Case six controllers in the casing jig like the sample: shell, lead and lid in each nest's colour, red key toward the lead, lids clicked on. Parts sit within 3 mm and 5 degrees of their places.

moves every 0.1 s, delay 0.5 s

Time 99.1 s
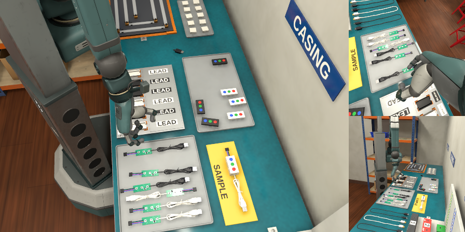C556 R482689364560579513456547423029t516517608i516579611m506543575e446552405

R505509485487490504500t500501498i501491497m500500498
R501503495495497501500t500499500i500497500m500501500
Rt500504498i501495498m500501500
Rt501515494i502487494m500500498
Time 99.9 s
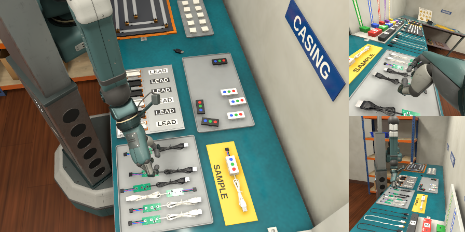C556 R488697345546589499497500400012t517527606i518565607m506544574e452566392

Ri500502500 B457500521
B448500528
B442499535
R501500500 B438499540
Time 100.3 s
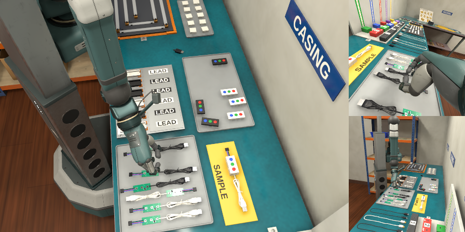C556 R489697346546589500500500400009t517530606i518564607m506544574e451566391

B438499541
B441499540
B446499538
B454500533
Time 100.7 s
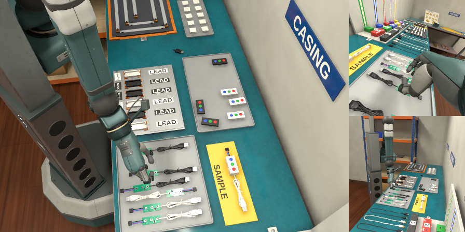C556 R483697339546589505510500401011t517528606i518566608m506544574e440566380

R500500501 B464500526
B476501518
R500500501 B489501509
hold
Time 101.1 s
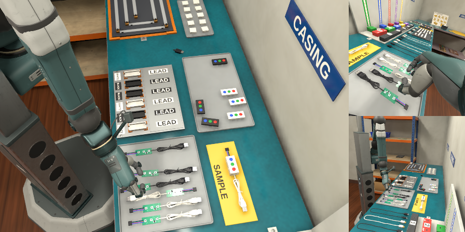C556 R477697330545589511523500403011t517528606i518566608m506544574e430566366

hold
hold
hold
hold
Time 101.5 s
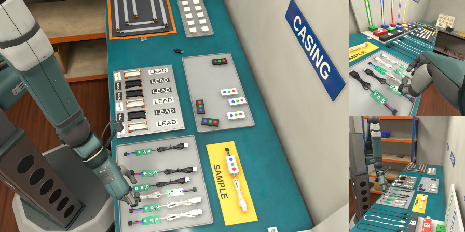C556 R474697325544589513528500404011t517528606i518566608m506544574e425566359

hold
hold
hold
R499511499 B500500500
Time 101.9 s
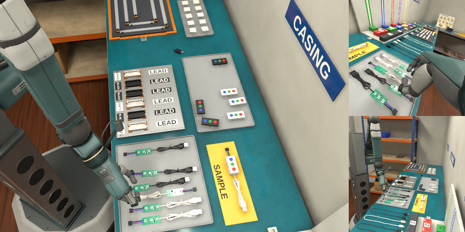C556 R474697326544589513528500404011t517528606i518566608m506544574e425566359

R498523498500501500500
R497529497
R497528498
R498521499
R499514499
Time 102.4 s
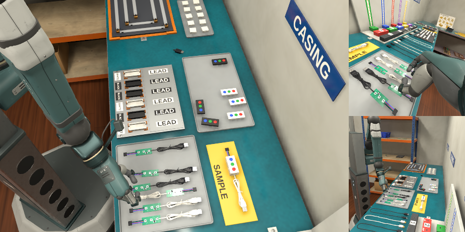C556 R474697326544589513528500404011t517528606i518566608m506544574e426567358

R499508500
R499505500
R500504500
R500503500500500500500
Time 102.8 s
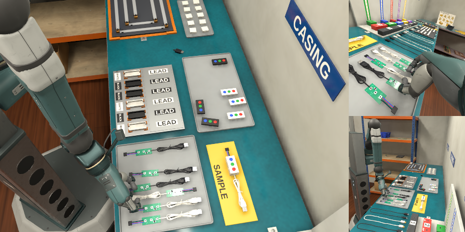C556 R473709326544589513527500404012t517528606i518566608m506544574e431577353

hold
hold
Rt499504501i500495500
hold
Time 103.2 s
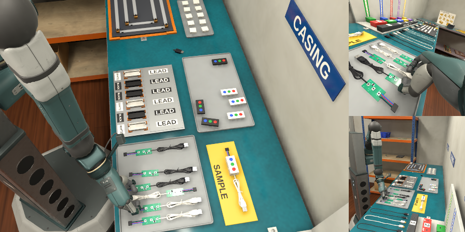C556 R473712326544589513527500404011t518529605i518566608m506544574e432579352

hold
Rt499503501i501496500
Ri500497500
Rt499499501i500499500
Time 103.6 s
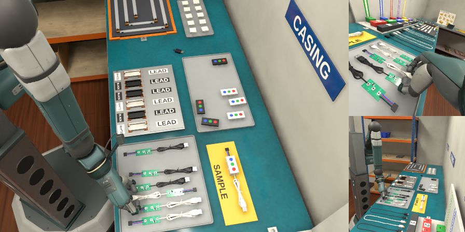C556 R473712326544589513527500404010t518529605i518565608m506544574e432579352

Rt499500499i501497498m500500499
Rt499505497i501493496m500500497
Rt500509496i502490495
Rm500500497
